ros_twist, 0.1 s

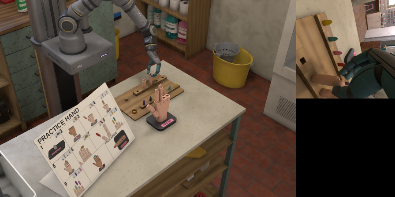R 434 221 95, -1 -50 -87, 100 0 -1, 23, tips 13 22 104, 18 57 105, 3 59 105. Base. Camera 1618 -879 1251, -57 52 -63, 67 74 0

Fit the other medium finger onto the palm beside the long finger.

twist: {linear: {x: -0.001, y: 0.003, z: -0.054}, angular: {x: 0.00, y: 0.00, z: 0.00}}
gripper: {position: 0.017}
thumb: {thumb_x: 0.000, thumb_y: 0.000, thumb_z: 0.000}
index: {index_x: 0.000, index_y: 0.000, index_z: 0.000}
middle: {middle_x: 0.000, middle_y: 0.000, middle_z: 0.000}
cmd_vel: {linear: {x: 0.000, y: 0.000}, angular: {z: 0.00}}
